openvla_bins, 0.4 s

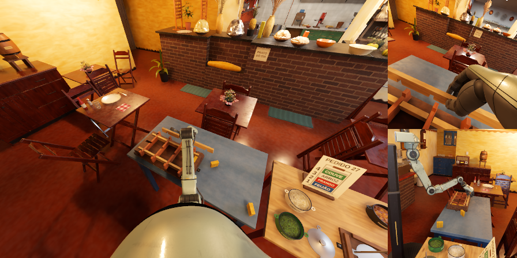R -58 66 963, -28 55 79, 48 -63 61, 8, tips 20 42 148, 31 70 150, 8 70 150, -14 51 67. Base. Head -7 46. Camera 887, 0 -69 -72

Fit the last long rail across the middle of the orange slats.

72 147 110 128 128 129 0 128 128 128 128 128 128 128 128 128 128 128 128 128 128 128 128 128
